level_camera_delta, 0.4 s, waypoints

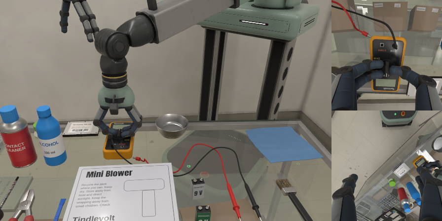R -259 187 791, 0 100 0, 77 0 -64, 126, tips 0 -75 146, 12 74 147, -12 74 147. L -123 409 581, -1 100 -3, -100 -1 -4, 12, tips 0 14 130, 12 -14 131, -12 -14 131. Camera 444, 0 50 87, 100 0 0

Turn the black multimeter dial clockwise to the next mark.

R500500500 L500500500500500500492t500497499i500506500m500506500
